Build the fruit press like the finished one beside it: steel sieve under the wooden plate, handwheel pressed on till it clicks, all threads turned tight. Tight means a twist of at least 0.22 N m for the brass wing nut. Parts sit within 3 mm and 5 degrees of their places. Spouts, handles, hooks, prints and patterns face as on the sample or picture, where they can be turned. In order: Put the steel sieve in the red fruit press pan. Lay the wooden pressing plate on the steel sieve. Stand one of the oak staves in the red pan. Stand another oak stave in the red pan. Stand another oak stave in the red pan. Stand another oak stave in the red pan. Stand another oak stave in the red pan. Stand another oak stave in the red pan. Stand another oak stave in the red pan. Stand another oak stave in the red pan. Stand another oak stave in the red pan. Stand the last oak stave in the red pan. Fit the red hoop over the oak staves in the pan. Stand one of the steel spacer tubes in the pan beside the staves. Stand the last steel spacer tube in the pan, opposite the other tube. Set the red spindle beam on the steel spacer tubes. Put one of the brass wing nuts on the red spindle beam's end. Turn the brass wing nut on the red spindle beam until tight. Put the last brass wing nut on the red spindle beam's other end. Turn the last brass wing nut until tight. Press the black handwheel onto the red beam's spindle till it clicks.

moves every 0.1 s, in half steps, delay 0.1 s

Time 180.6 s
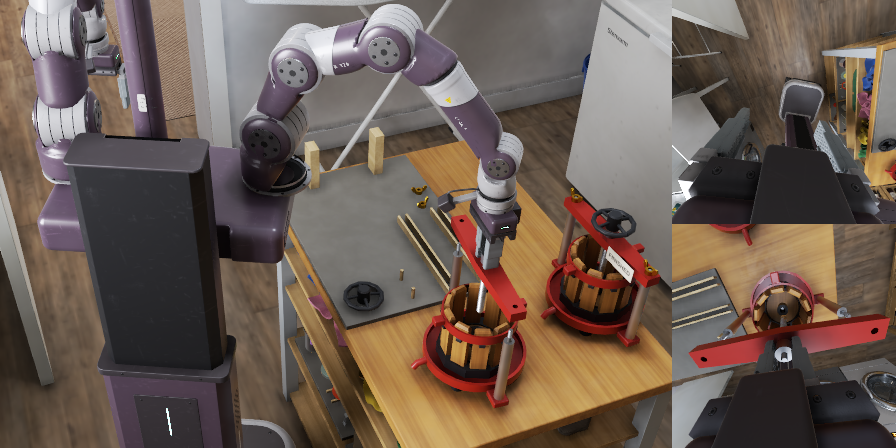C540 R573786563500600500528500404024e525680578 L378772672500600499600500492094e380660630

R499506502
R499522502
R497536503
R499540502
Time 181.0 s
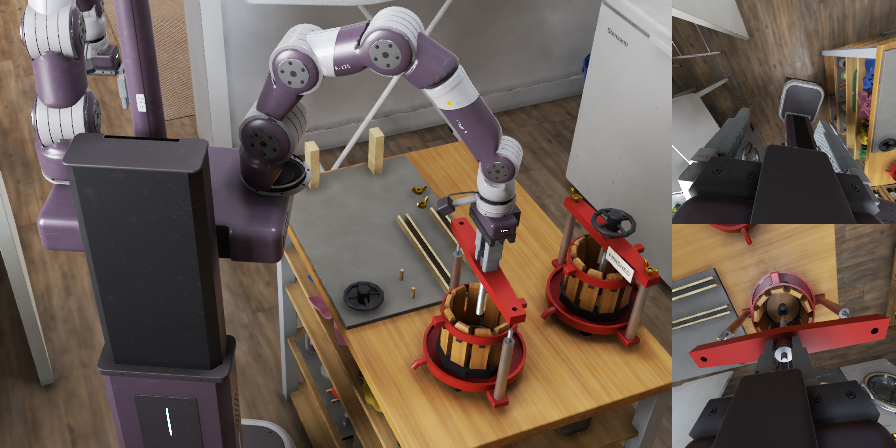C540 R573789564500600500528500404024e526681578 L378772672500600499600500492094e380660630

R498532501
R496518501
R496504501
hold
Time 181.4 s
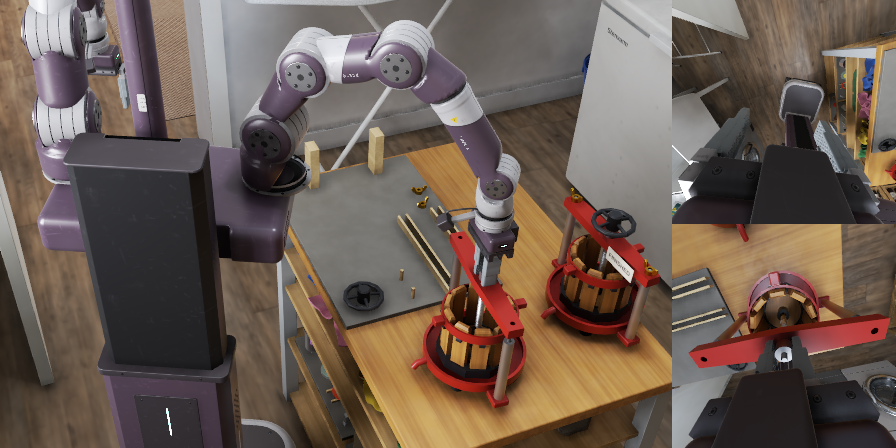C540 R573797564500600500528500404024e530686577 L379772672500600499600500492094e380660630

hold
hold
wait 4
R498500501
R498510501
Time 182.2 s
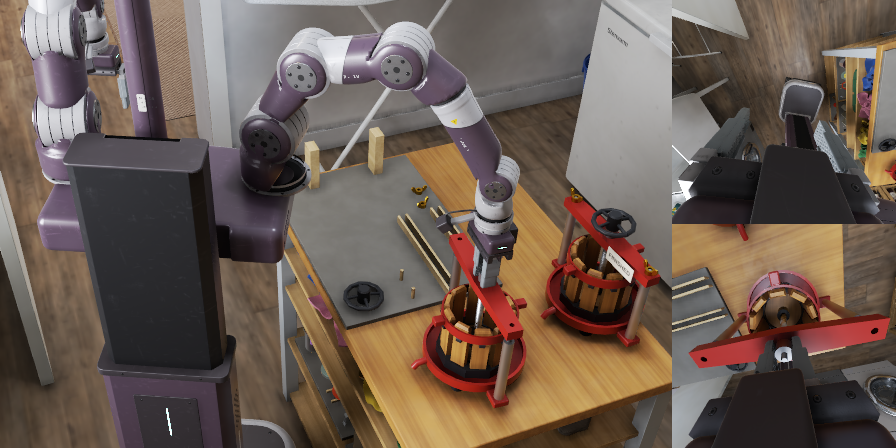C540 R573798564500600500528500404024e530687577 L378772672500600499600500492094e380660630

R496516501
R496514499
R498504499
hold
